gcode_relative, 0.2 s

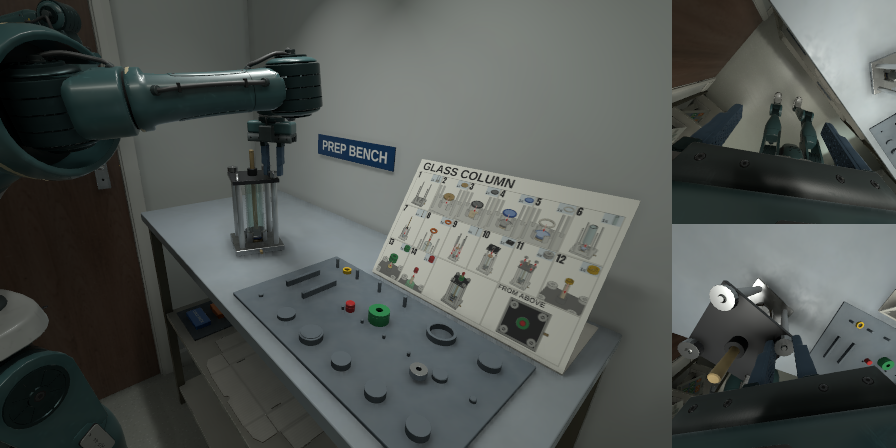R 505 -309 220, 0 0 -100, 4 -100 0, 24. L 393 137 338, 0 0 -100, 0 -100 0, 110. Base. Camera -298 -676 412, 91 22 -36, 25 -97 3

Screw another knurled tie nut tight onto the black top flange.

T1 G91 G1 X0.0 Y0.0 Z0.0 A0.0 B0.1 C-18.4 S0.0
